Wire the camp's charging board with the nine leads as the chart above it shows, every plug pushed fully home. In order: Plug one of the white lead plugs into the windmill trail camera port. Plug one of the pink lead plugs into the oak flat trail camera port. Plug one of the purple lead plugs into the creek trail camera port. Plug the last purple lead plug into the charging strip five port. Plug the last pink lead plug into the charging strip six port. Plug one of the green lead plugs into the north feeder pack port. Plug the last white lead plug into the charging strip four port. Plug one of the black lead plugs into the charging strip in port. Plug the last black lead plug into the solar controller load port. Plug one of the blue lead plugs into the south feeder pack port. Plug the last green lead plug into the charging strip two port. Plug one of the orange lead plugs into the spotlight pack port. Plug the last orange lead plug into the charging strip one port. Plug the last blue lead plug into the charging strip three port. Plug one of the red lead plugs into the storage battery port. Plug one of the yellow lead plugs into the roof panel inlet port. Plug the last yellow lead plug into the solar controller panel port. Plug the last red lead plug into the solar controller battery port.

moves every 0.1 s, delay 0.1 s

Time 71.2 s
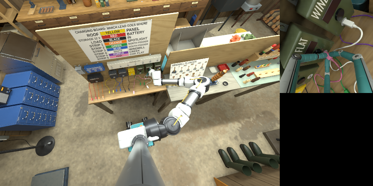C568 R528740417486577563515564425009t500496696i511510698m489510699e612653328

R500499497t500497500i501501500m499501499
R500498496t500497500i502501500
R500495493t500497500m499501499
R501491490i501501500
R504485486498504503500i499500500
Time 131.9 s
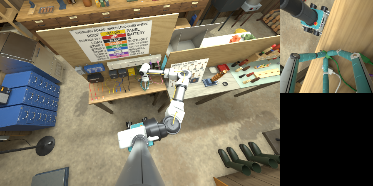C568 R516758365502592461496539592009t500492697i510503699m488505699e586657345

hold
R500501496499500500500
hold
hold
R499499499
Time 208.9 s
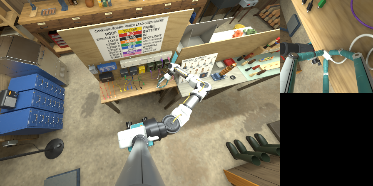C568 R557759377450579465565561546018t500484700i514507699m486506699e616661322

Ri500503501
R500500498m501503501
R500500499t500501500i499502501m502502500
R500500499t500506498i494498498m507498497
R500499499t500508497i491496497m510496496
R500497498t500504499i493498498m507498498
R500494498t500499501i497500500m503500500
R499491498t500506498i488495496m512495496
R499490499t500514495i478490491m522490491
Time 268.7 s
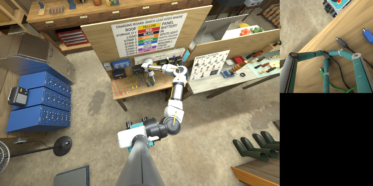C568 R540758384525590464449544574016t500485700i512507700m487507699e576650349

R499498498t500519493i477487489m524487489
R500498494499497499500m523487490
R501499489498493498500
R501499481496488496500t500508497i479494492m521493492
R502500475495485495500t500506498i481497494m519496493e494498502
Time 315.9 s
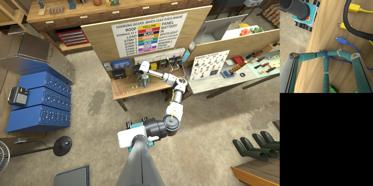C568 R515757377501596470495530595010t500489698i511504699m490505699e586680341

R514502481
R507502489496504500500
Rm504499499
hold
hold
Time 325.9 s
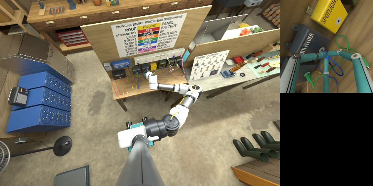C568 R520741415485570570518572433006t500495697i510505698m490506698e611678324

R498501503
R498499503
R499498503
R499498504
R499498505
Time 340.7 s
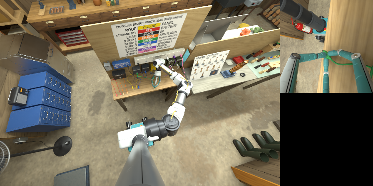C568 R545755374487579440517561577006t500494696i510505698m490505698e595679336

Rt500504499m526494489
hold
R499498499t500503499m526495489
Ri474495489
Rt500503499
hold
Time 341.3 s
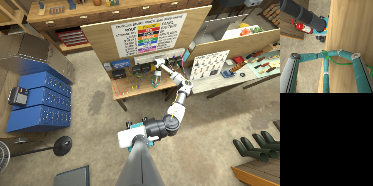C568 R544754374487579440517561577006t500494696i510505698m490505698e595679336

Rt500502500
R499497499501497502500
R499494500504493505500m527496489
R498488501510486510500
R498481503516477515500t500502500i473495489
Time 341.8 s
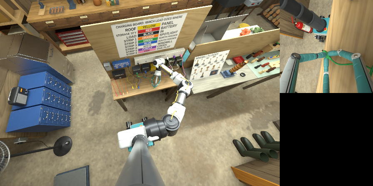C568 R544753375487581442509559581006t500494697i510505698m490505698e596678335

R498475505523466520500t500501500
R497469507528456524500e530483483
R497466510532448524500i473496489
R496464512533443522500
R496465514534441519500
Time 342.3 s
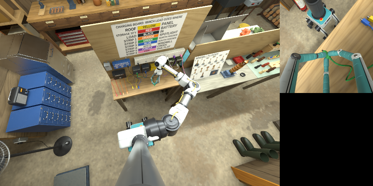C568 R544744380487593465453525584006t500494697i510505698m490505698e605674330

R496466517534439514500
R497467518534438510500i473495489
R496468519535437505500
R496468520535437500500
R496469521535437496500e519489481
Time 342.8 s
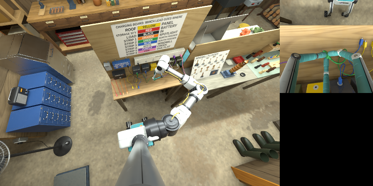C568 R542732390486599501403486520006t500494697i510505698m490505698e614669323

R496468522535438491500
R497468522535439487500
R496467522536440483500
R496467523536442479500t500501500
R496466523536443475500
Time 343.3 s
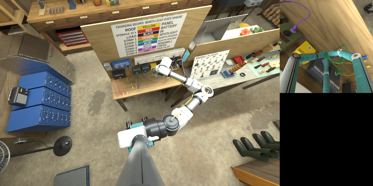C568 R541719402484592536423511438006t500494697i510505698m490505698e620666317

R496465523536446471500t500500501
R496466522535450469500
R496468519532457469500
R496473516527466472500
R497480511521475478500
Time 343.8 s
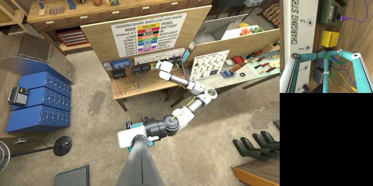C568 R540705413482575564491564423007t500493698i510505698m490505698e624664312

R497487507514484485500
hold
hold
R499498499
hold
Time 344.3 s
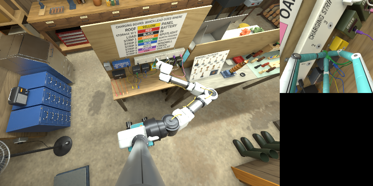C568 R539701416482567572516574435007t500493698i510505698m490505698e625664311

hold
R498497505500499499500
R498495511500499498500
R497495514
R496497512
R497499508
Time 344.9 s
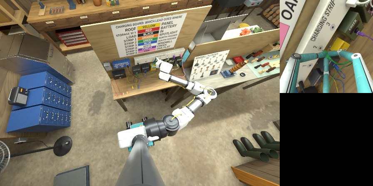C568 R539700419482567572518574435007t500493698i510505698m490505698e624664312

R496500505e498499503
R496501503e499498502
R497502503
R497501502
R498499503t500501499
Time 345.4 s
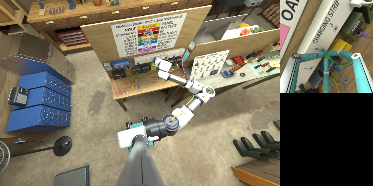C568 R538700422482567572518574435007t500493698i510506698m490505698e622664315

R499498503
R499497504
R499497505
R499497505
hold
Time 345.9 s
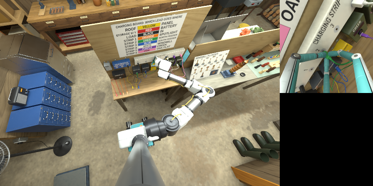C568 R538700424482568571518574435008t500494697i510507698m490507698e621664316

Rt500510495i480487490m521486490
hold
Rt500508496i479487490
Rt500505498i478490491m522488491
R498499502i478491491m523489491
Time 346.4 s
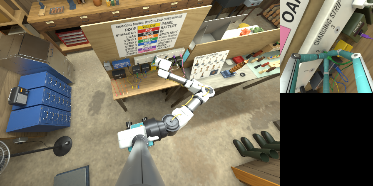C568 R538700424482568571518574435004t500497695i510504697m490506698e621664316

Rt500508497i473489488m527487488
Rt500516493i464484481m537482481
R497499502t500517492i462483480m538481479
Ri462484480
R497499503t500515493i461484479m539482479
R497500504t500514494
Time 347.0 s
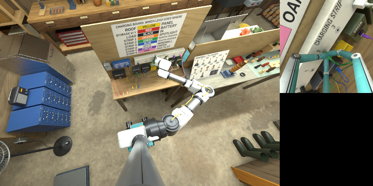C568 R538700425482568572518574435002t500499693i510505697m490506698e621664317

R497500505t500513495m540482478
R496500505i460484479
R496500506
R496500507
R496500508t500511496i459484478m541482477
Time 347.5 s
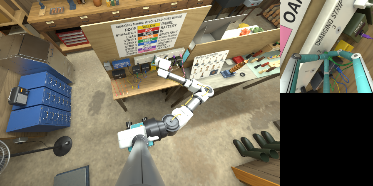C568 R537700426482568572518574435003t500501693i509506697m490506698e620665318

R496500508
R496501509t500509497i460484479m540483479
Rm541483478
Rt500508497i460484479
Rm541483478
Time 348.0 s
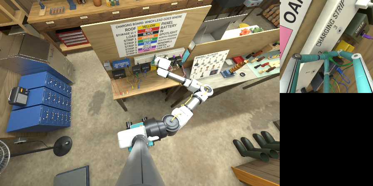C568 R537700427482568571518574435004t500501693i509507697m490507698e619665319

Rt500507498
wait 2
R498500503t500503499i478492491m522491491
R499500500t500500499i499500500m500500501
R499500499t500499500i501500500m499500500
R499500498t500498500i501500500m499500500
Rt500497500i501501499m499501499
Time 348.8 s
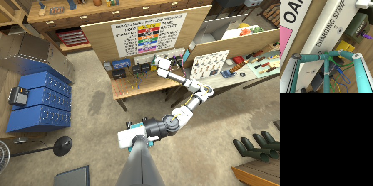C568 R537700426482568572518574435006t500501693i512507698m488508699e620665318

R500499495t500497501i501501500
R500495493t500497501m499502500
R500490489499500500500t500485507i502501502m498500502
R497484480496503503500t500486506
R491480471492508506500i501500501m499499501
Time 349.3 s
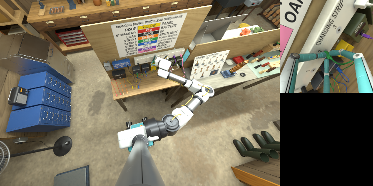C568 R537698423482568571517573434019t500486699i514509699m485509700e621664316

R481479459486515511500
R470480449480522515500
R460484442475530519500
R452489437471537520500
R448494435468542519500e455491544
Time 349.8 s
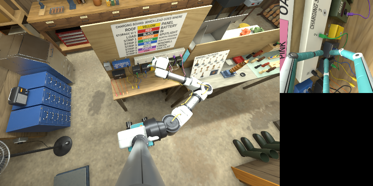C568 R528693406485580559485557419021t500484699i515509699m486508700e617662321

R445499435467546517500e449491545
R444504437467548513500e448482542
R443511438468550510500e451473536
R443518441469551506500
R443524445471553503500e449472528
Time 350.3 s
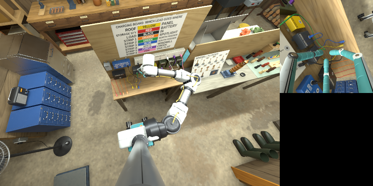C568 R505696376494597523422510438021t500484699i515509699m486508700e594654341

R442532450472554499500e446484526
R443539456474556496500e444496523
R443547463476557492500e440512521
R444554472479559488500e438520518
R446560483482560485500
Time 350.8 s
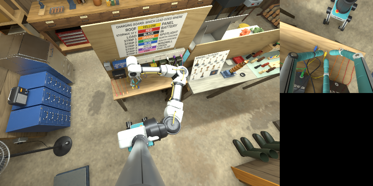C568 R483713357504599487401505509021t500484699i515509699m486508700e570653351

R451565493485562481500
R457567505488562479500
R464568514491560477500
R473562519493554478500
R480554520496546480500e458523496
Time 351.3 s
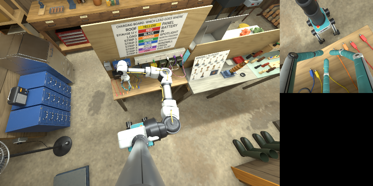C568 R468736357511593464438534570021t500484699i515509699m486508700e550662354

R487540517498534485500e468516496
R492527512499523489500
R496515506500513494500
R498507502
hold
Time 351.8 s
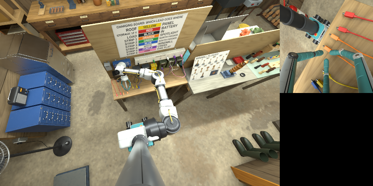C568 R464751362511589456477546586021t500484699i515509699m486508700e537670352

hold
hold
R497508491497499499500
R495516485495498499500
R495522484495498499500
R496520490
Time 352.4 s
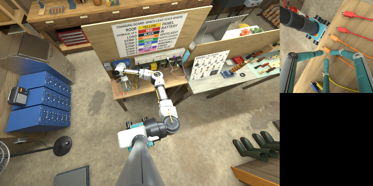C568 R464753360512588454477548585021t500484699i515509699m486508700e535671352

R498514495
R499508498t500503500i498499500m503499500
Rt500503499i497498499m504498499
Rt500509497i489494496m511494496
Rt500501500i500499500m501499500
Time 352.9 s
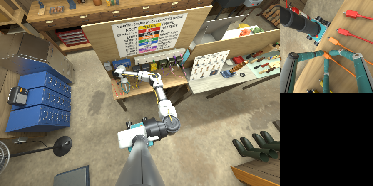C568 R463759358513587452477550584016t500486699i513508699m488507700e533675351

Rt500506498i492496497m509495497
Rt500512496i483491494m518491493
Rt500507498i490495496m511495496
Rt500505499
R499501498500499500500i490497496m511497496
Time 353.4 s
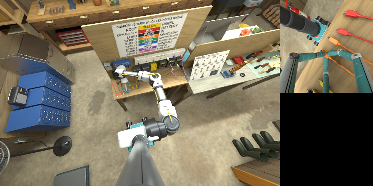C568 R463758358513587452477550583009t500490697i511505698m490505699e533675351

R499501496499495499500i489497496
R499501493498489499500i489498496
R498501490495482498500
R497501488493477497500i488497496m513496495
R497501488492476496500t500504499i487496496m514496495e458502489
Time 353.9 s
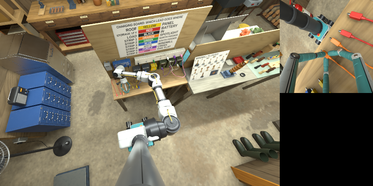C568 R463758357518585451469552580009t500491697i511505698m490505699e529675350

R497501489493479495500t500505498i486495495m515495494e460497489
R498500492495486496500t500506498i484495494m517495493e469494492
R499500495t500507498i482494494m518494493e483493495
R500498498i481494492m520493492e491494498
R500496499t500507498i479493492m522493491
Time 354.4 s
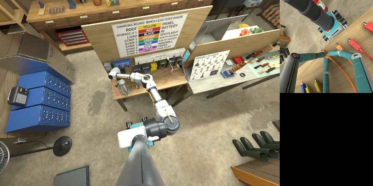C568 R464758354535580450454561565007t500493697i511505698m490505699e517674347

R500493499i477493491m523492490
R500490498t500508497i476492490m525492489
R500489498i474492489m526492488
R499490498m527492488e499490501
R499492499t500506498e496489501
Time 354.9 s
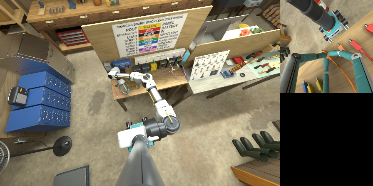C568 R464756354535579450454561565005t500496696i510505698m490505698e517672347

R499493499i473492489e495488501
Rt500505498m528493488
R500496498
Rt500504499i473493489
Ri473494489m527494489
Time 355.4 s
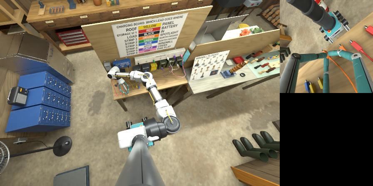C568 R464754354535579450454561565005t500496696i510505698m490505698e516668348

hold
R499499499t500503499
hold
Ri473494489m528494488
R500498498501499501500t500502500
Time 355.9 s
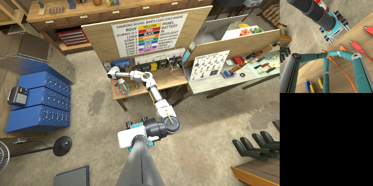C568 R464754354535579450454561565005t500496696i510506698m490505698e516668348

R502492497503497504500i473495489m528495488
R505483495505492508500t500501500
R511470493509485514500
R518458491512476519500
R529448491514467523500m528496488e578456513
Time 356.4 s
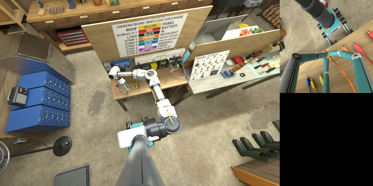C568 R466749353532586460441551563005t500496696i510506698m490505698e524664351

R540442492514459524500i473496489e585456507
R549443497512453522500t500500501e588461501
R557449502510450519500e591471492
R562458508509448515500e589480485
R566466513509447511500e589488478
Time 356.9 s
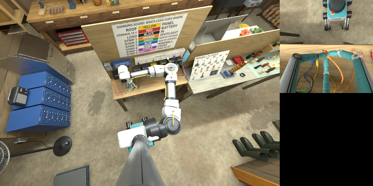C568 R485727356515599494402516515005t500496697i510506698m491505698e565646352

R568475518509446507500e589493471
R570483522509446505500e588501464
R570492525510446502500e585506458
R570498528512446500500m528496489e580511452
R569506531515448497500e576515447
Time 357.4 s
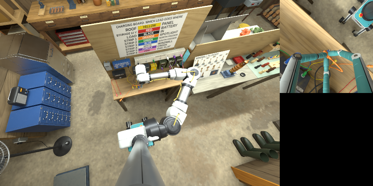C568 R509721365504599513413510452005t500496697i510506698m491505698e592645342

R567512533517449495500e570518443
R564517535519451493500
R560520536521453492500
R554522537523457490500
R549525537524461489500
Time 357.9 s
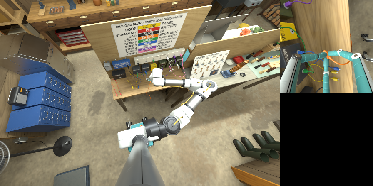C568 R533726382494593536463531412005t500496697i510506698m491505698e619652320

R541526538525465488500
R535527539525470488500
R527526538525475490500
R519525537523481492500
R508521535519487495500
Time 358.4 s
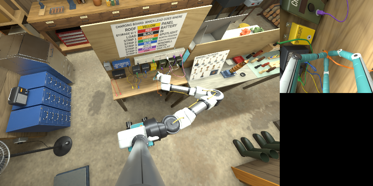C568 R548736400486579560507561421005t500496697i510506698m491505698e629658304

R499516534515492498500
R492511531511496500500e491506515
R489507526508498501500e490505516
R490503520
R492501513
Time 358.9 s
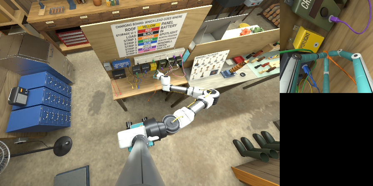C568 R547741413482567572516574435005t500496697i510506698m491505698e627662307

R494499507
Rt500499500
Rt500512495i476486490m524487490
hold
hold
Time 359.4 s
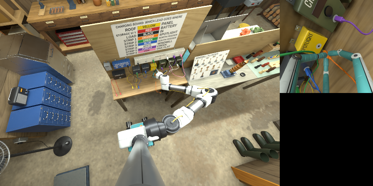C568 R546742416482567572516575435004t500497696i510504698m490503698e625662310

Rt500511495m525488489
hold
hold
Rt500511496
hold
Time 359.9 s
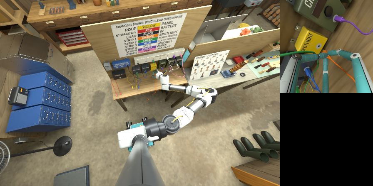C568 R546742416482566572516575435003t500498696i511503699m490503699e625662310

hold
hold
hold
hold
hold
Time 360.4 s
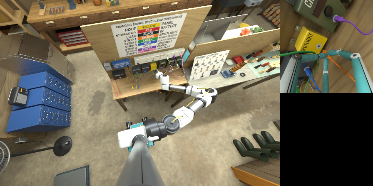C568 R546742416482566572516575435003t500498696i511503699m490503699e625662310

hold
hold
hold
hold
hold
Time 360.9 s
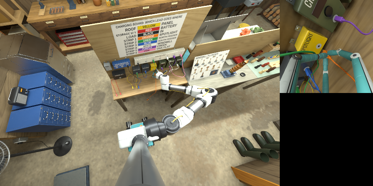C568 R546742416482566572516575435003t500498696i511503699m490503699e625662310

hold
hold
hold
hold
hold
